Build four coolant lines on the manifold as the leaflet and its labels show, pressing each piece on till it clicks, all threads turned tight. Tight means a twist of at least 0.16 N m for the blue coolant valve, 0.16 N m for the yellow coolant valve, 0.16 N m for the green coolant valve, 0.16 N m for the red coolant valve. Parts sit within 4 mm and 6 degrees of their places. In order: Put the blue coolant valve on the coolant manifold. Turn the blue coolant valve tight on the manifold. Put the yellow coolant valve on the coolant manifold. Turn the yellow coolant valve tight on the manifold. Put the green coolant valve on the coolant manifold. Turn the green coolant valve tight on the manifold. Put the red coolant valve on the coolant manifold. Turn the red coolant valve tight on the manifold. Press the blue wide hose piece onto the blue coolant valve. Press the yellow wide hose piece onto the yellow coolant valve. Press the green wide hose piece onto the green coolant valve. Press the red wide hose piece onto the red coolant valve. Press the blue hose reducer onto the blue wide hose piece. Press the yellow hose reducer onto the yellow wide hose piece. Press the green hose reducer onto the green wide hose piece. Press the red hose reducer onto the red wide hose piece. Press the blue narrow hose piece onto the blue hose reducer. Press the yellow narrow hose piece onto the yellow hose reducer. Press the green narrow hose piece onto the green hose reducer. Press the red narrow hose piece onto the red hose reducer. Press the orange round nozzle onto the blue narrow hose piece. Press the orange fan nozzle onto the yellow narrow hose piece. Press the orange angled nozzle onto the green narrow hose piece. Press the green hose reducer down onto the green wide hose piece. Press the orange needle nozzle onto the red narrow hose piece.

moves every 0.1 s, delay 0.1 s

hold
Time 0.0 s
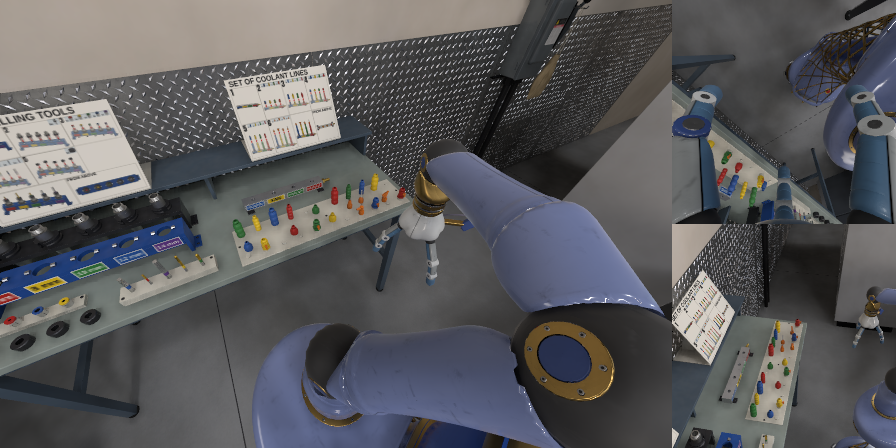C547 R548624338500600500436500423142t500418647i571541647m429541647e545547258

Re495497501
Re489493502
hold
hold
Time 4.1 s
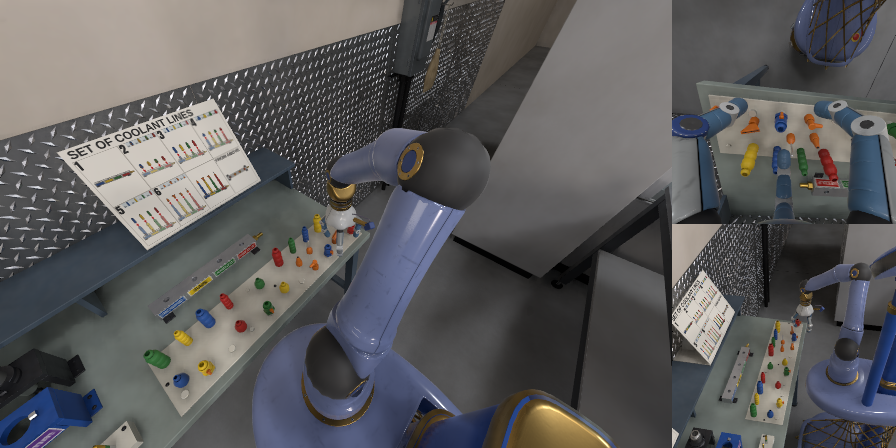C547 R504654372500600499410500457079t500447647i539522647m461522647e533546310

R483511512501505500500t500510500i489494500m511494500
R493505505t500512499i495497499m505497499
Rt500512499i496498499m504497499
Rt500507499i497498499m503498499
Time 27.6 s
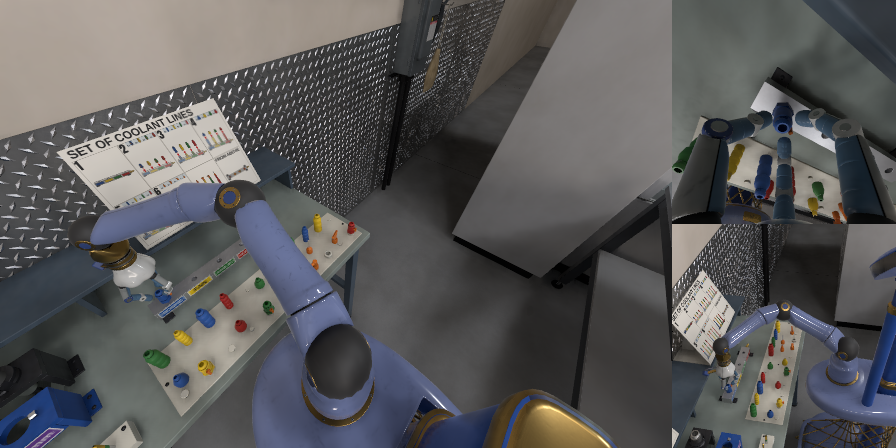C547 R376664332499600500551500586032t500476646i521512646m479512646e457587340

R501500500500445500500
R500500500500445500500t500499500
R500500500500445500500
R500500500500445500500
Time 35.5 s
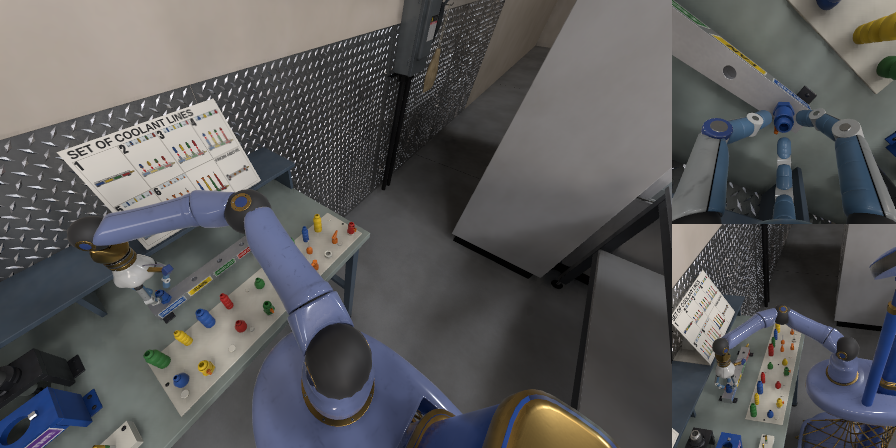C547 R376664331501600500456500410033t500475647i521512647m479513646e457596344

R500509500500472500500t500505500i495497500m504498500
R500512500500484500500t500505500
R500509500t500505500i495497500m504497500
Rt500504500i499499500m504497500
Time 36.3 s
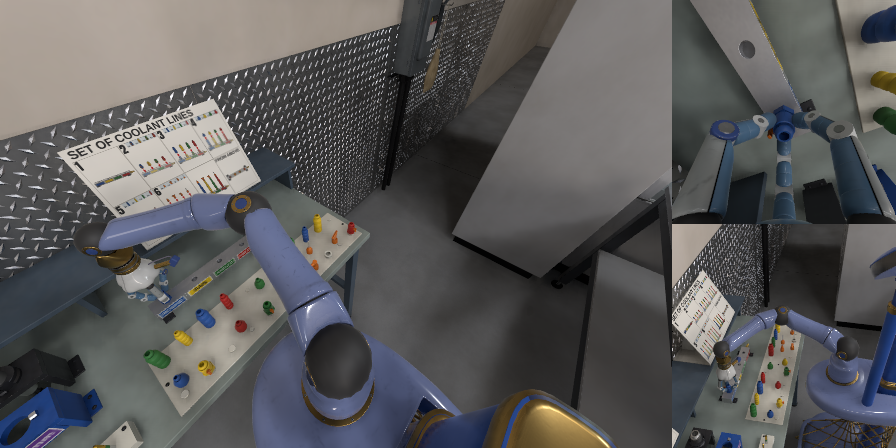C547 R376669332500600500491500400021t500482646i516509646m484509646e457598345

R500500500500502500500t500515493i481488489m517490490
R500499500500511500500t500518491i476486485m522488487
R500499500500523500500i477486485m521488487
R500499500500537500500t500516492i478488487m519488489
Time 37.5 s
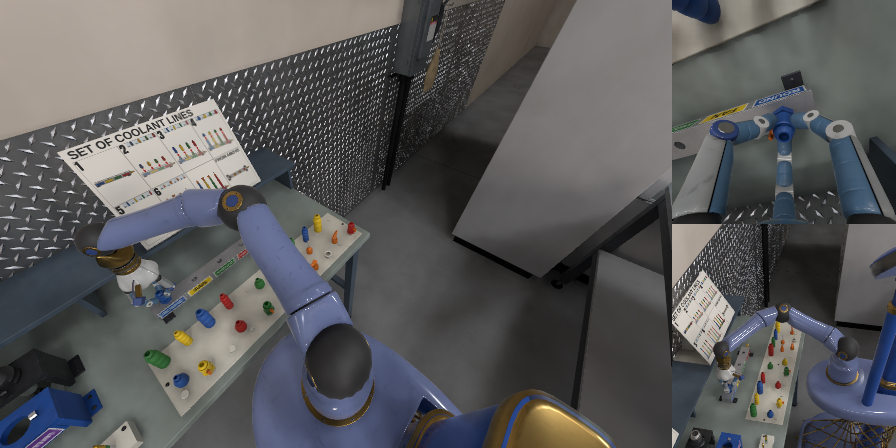C547 R376669332500600500400500506019t500483646i515508646m486509645e456591342

R499500500500552500500
R499500500500553500500
R499500500500552500500
R499500500500553500500e499496497
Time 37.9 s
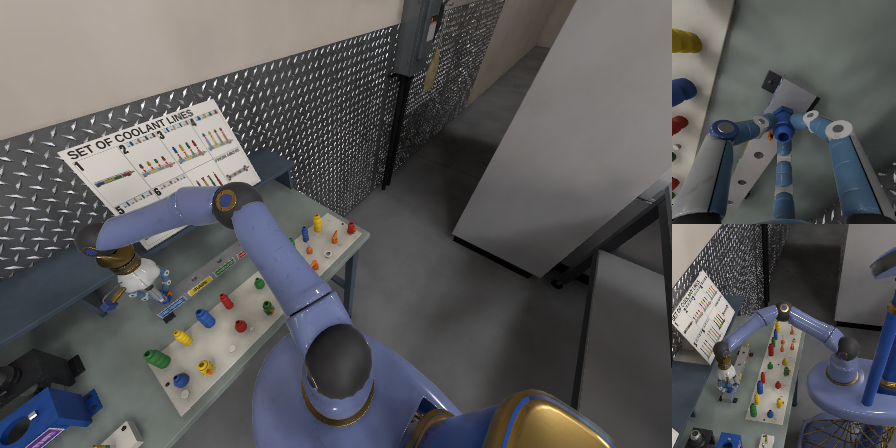C547 R376669332500600499431500572019t500483646i515508646m485509645e455588340

R499500500500552500500e500499499
R499500501500552500500i472485480m525484482e500501500
R498500501501551500500e500501500
R498500501501548500500
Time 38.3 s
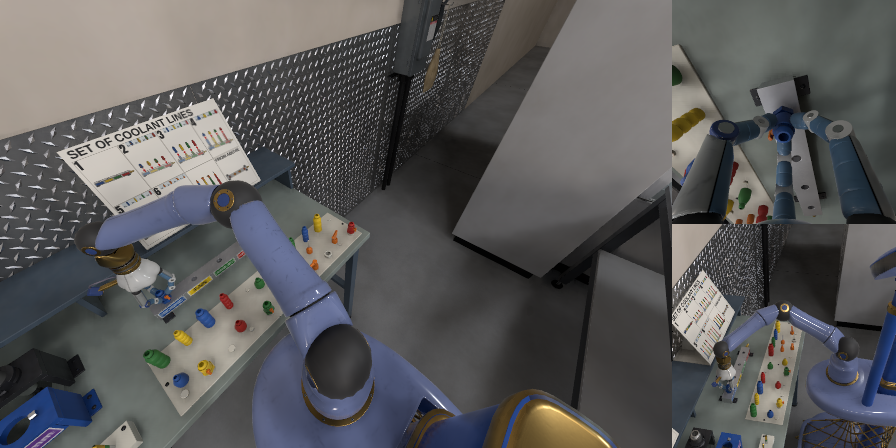C547 R376669332500600500498500600019t500483646i515508646m486509645e455586339

R498500501500542500500e500501500
R498500501500534500500i470488480m523482483
R498499502500528500500m521480483e500502501
R497499502501521501500t500522488i468491481m519479484
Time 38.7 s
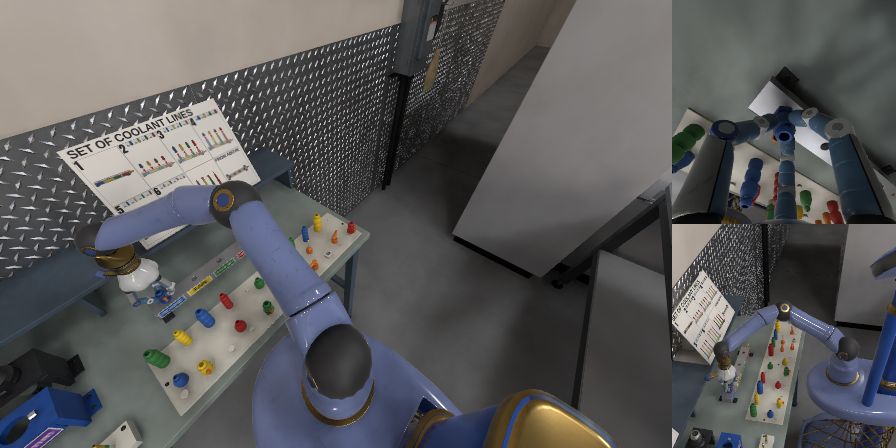C547 R376669332500600500551500586019t500483645i517505646m489512645e455586339

R497500502501516501500
R497499502500510500500t501521488i468493481m518477484e499502500
Rt501521488i468494481m517475484
Ri470495482
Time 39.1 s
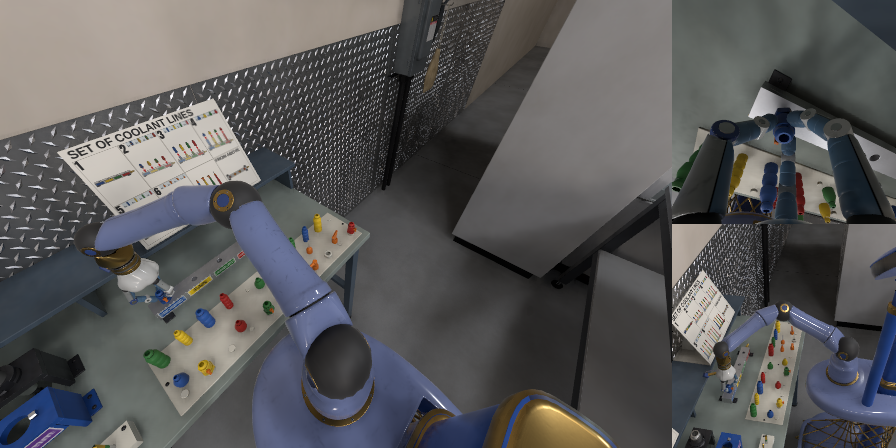C547 R376669332500600500567500575018t500483645i516504645m488514645e455586339

Rt501520489i471497483m517474483
R499500501t501515492i478494488m516481487
Rt500505498i492499497m505493497
R499501501t500499500i501500500m500500501
Rt500499500i501501500m499500500
R499501501t500498500i502501500m499500500
Rt500498500i502502500m499500500
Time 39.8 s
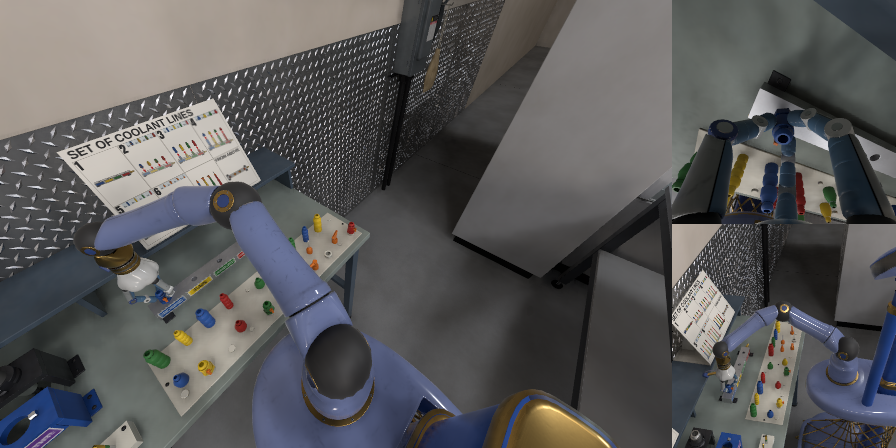C547 R375669332500600500567500574022t500481646i517504646m485515646e455587339

R500499500m499500500
R500493500t500493500i507506500m493501499
R501485500t500492501i507507501m490501500
R505474497500498500500i506507501m491500501
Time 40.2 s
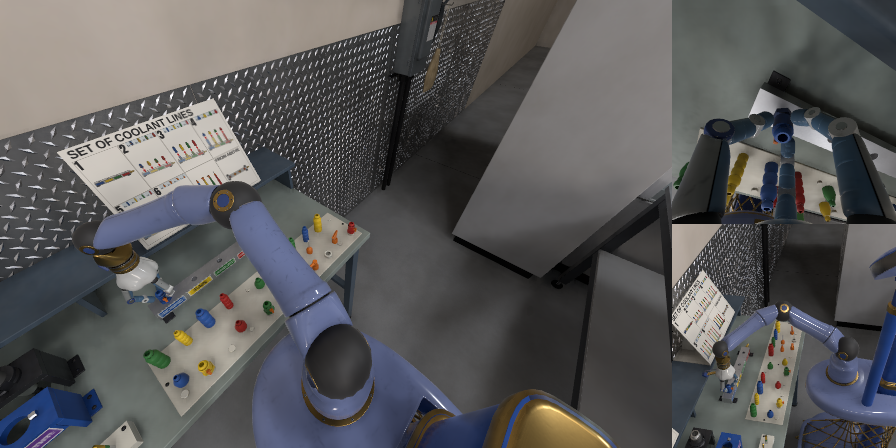C547 R375667332500600500567500574031t500476646i521508646m481516646e455586339

R511468492500493500500i503505501m496499501
R520473483500481500500
R529484475500467500500t500499500m500499500
R534494472500457500500e526490511
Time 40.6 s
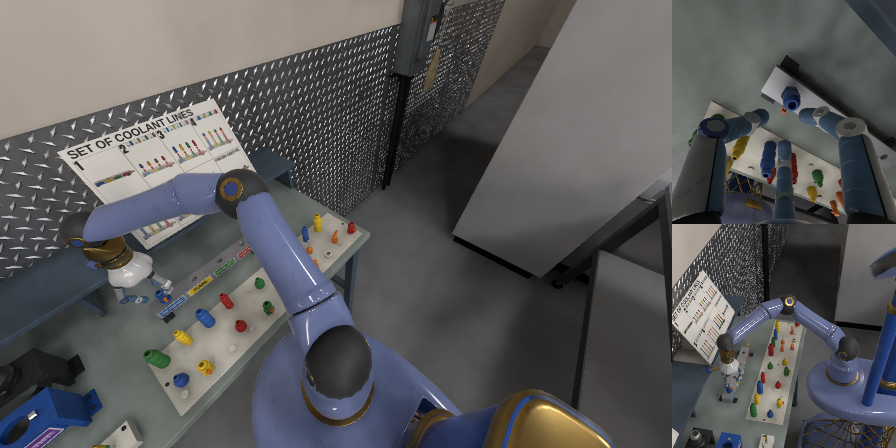C547 R381656327499600500552500586041t500472647i525514647m475515647e460579338

R534497471500451500500e524496512
R534498469500448499500e521499511
R533498468500448499500
R532498468499448499500
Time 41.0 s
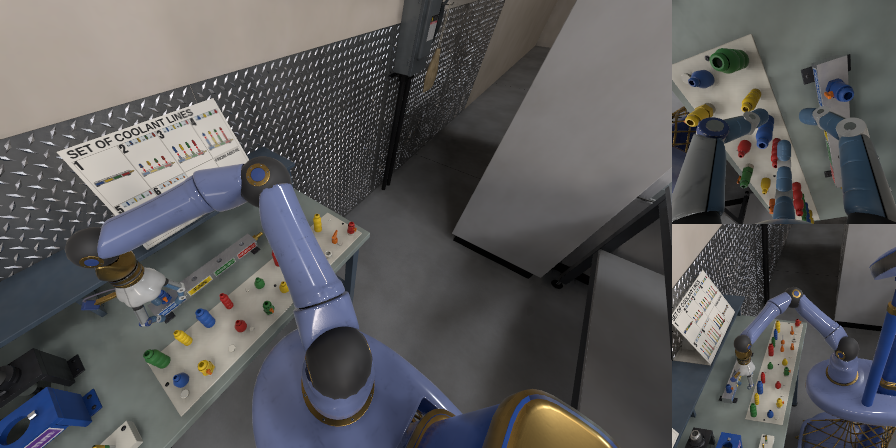C547 R395655315499600501485499599042t500471647i525514647m475515647e470575342

R532497468499448499500
R532497467499448499500e510507509
R531497467500448499500e506510509
R530497467500448499500e503510508
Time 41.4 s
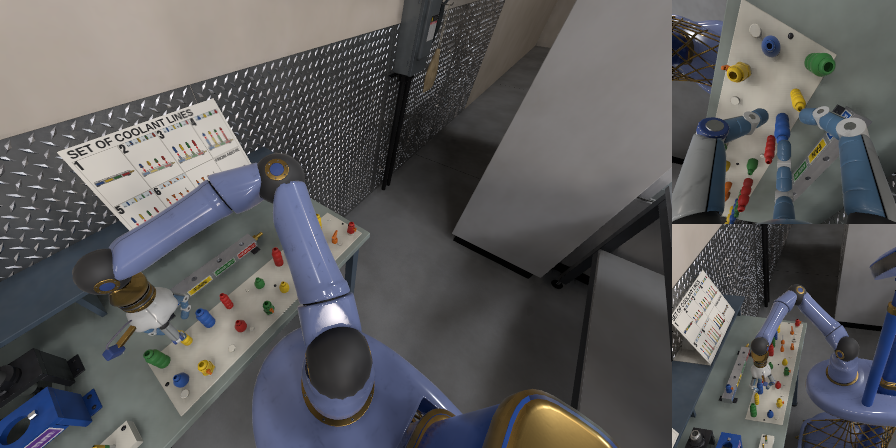C547 R409654301499600500422499562042t500471647i525514647m475515647e477576346

R528496469499452499500e500509505
R522497475499463499500e498509504
R515498483499474499500e497507502
R508499491500486499500e497504501
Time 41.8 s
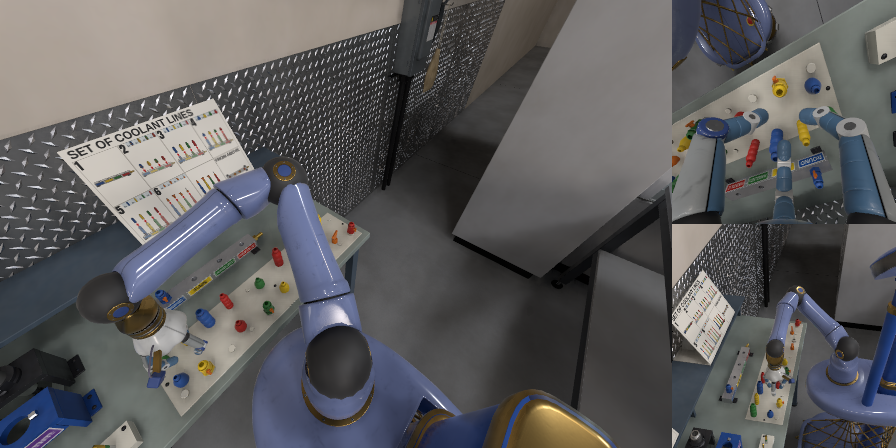C547 R419653290499600500400499507042t500471647i525514647m475515647e478579348

hold
hold
hold
hold
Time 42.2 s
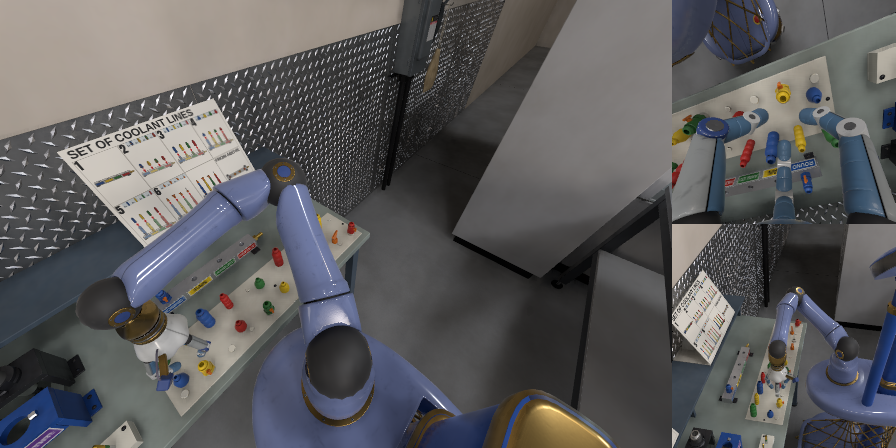C547 R421653289500600500400500498042t500471647i525514647m475515647e477580348

Re503487494
R500500499e509465481
Re513449469
Re513447461
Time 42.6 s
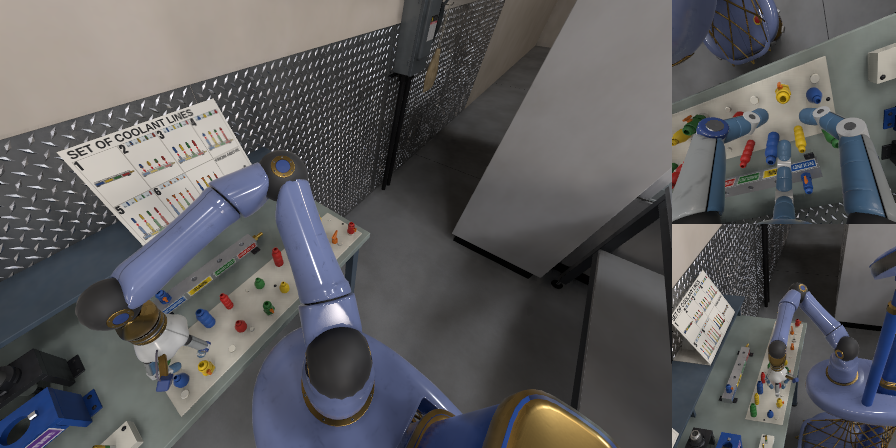C547 R421653288500600500400500499042t500471647i525514647m475515647e478574345

R500499500499499500500e511452458
R501500500e509458455
Re507463453
R500500500500500500500e504469453
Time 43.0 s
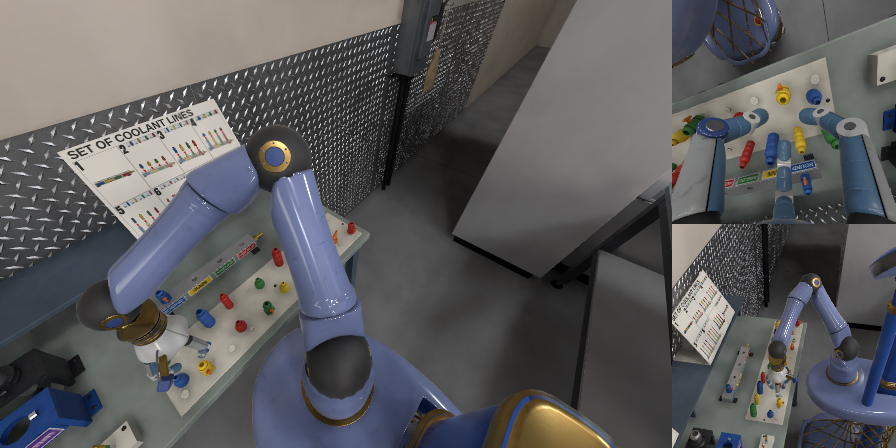C547 R421653289500600500400500498042t500471647i525514647m475515647e483554328

R500500500e502475455
Re501480457
Re500485460
Re499489464
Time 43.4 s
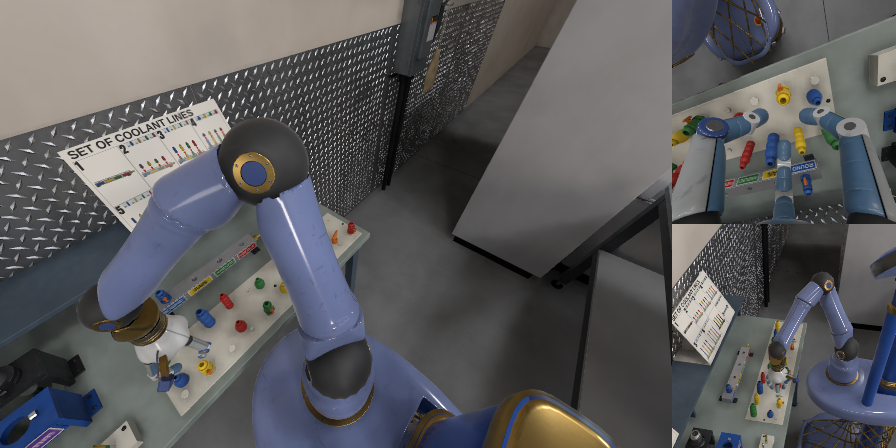C547 R421653289500600500400500499042t500471647i525514647m475515647e484542309

Re498492470
hold
hold
hold
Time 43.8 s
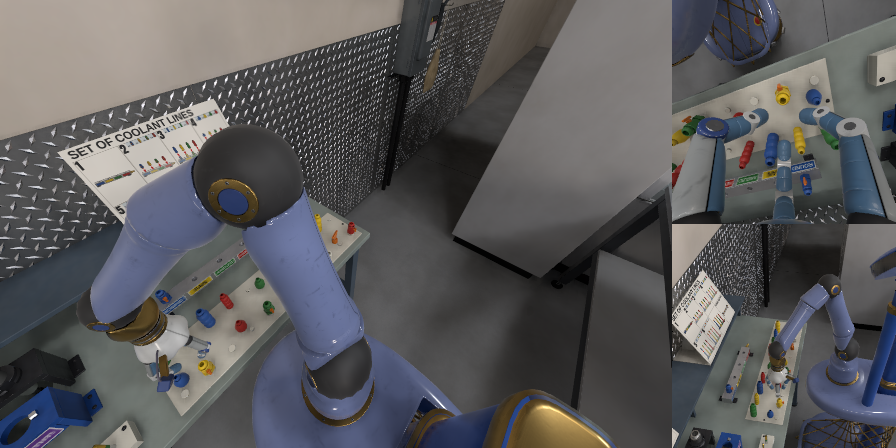C547 R420653289499600500400499498042t500471647i525514647m475515647e484539298

hold
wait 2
R500498500500499500500
R499496500500497501500
R498494500499494502500
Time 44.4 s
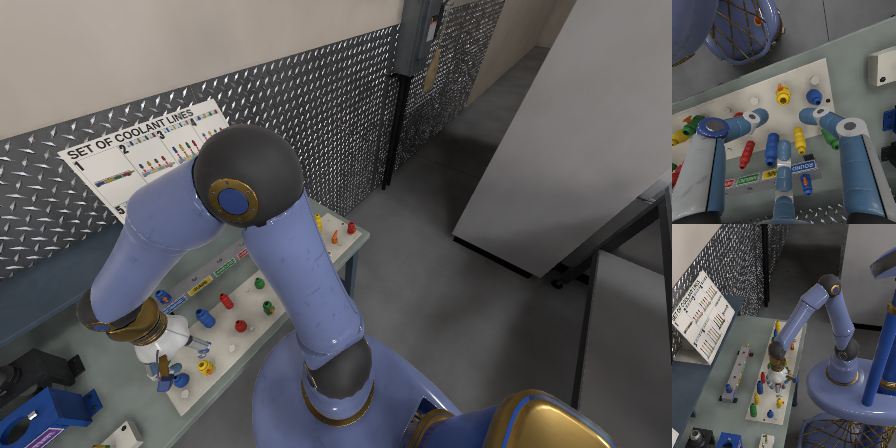C547 R421653289500600500400500498042t500471647i525514647m475515647e484539298

R498493500499492502500
R497491501500489503500
R497489501501487504500e511498498
R497487501501485505500e513497499
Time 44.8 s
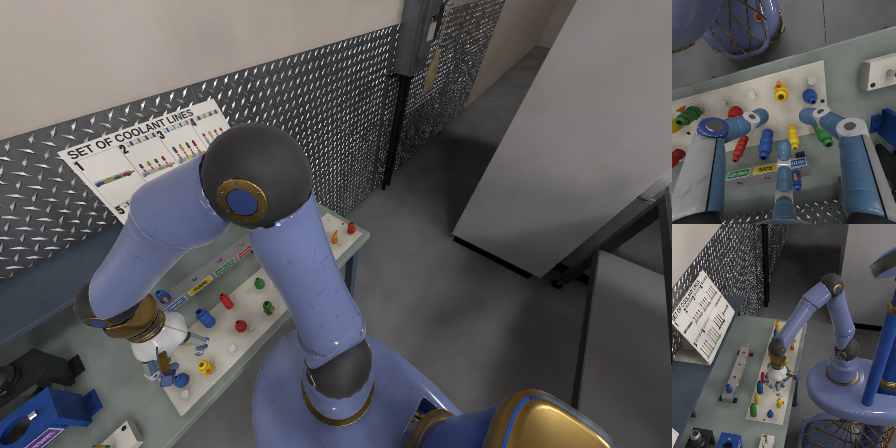C547 R420650289497600499401496487042t500471647i525514647m475515647e486538296

R497486502501483505500e514497497
R496485502502481505500e514497494
R496485502504479505500e514497492
R497485502505478504500
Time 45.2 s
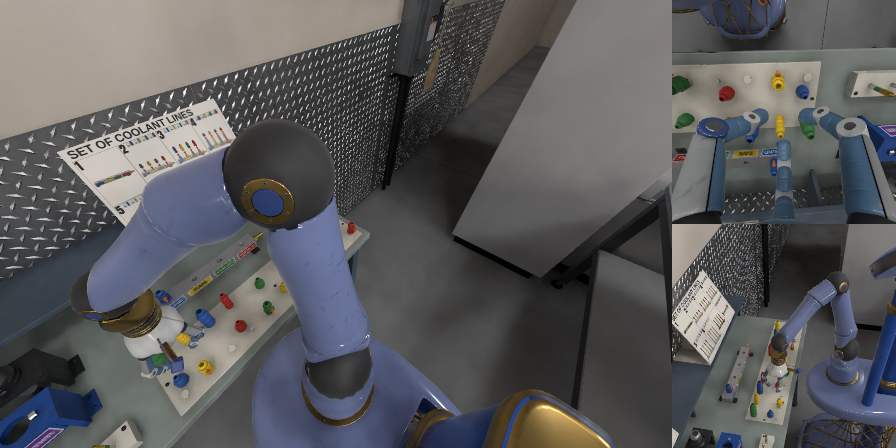C547 R418644289490599499408490463042t500471647i525514647m475515647e492536295

R498486502506476504500
R498488502506475503500e511497487
R499490502507474502500e508497484
R499492502508472501500e505497483
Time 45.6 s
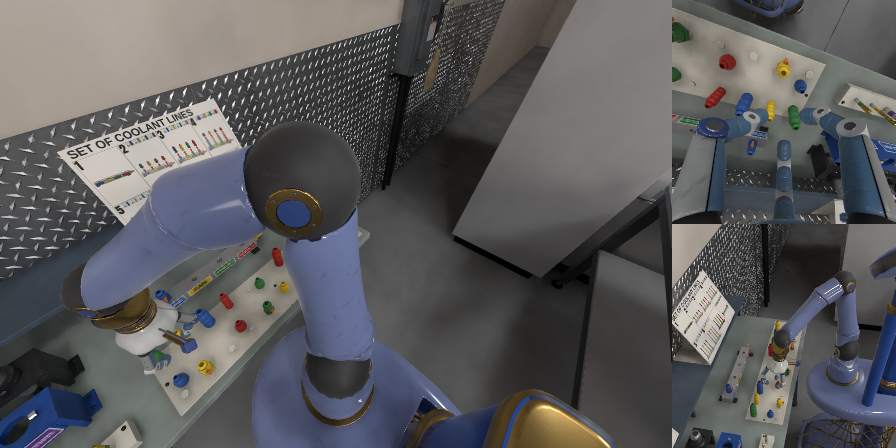C547 R416638290484599503426490434042t500471647i525514647m475515647e497535291

R500495502509472499500e502498483
R500499501509471498500e499499483
R500502500508471497500
R501505501508471495500
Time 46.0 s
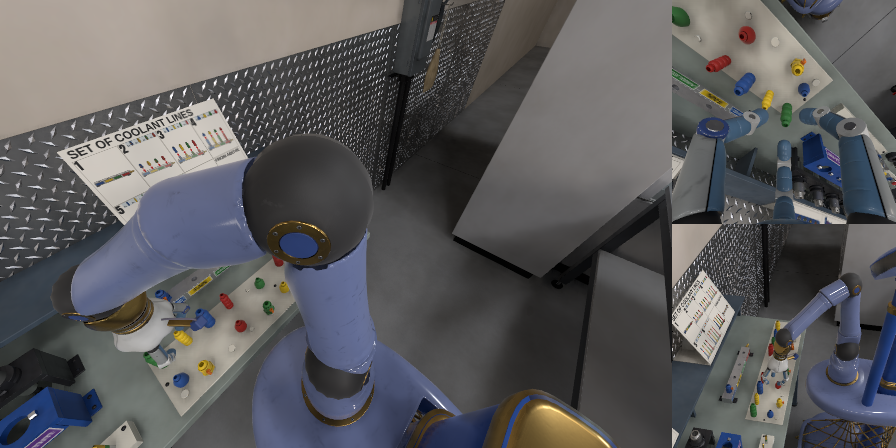C547 R416636291482598508458500409042t500471647i525514647m475515647e498534284

R502508501507471494500
R502510500506472494500
R502512500504473493500e488501492
R503513500503473493500e486502497
